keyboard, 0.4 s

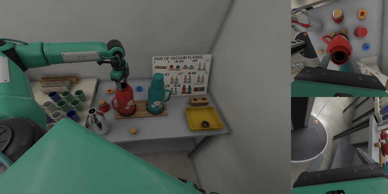R 129 742 43, -68 68 29, -44 -69 58, 110. L -129 487 494, 0 100 0, 33 1 94, 57. Base. Head 27 50. Camera 736, 0 77 64, 100 0 0

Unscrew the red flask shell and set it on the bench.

L> r1 q5 x10
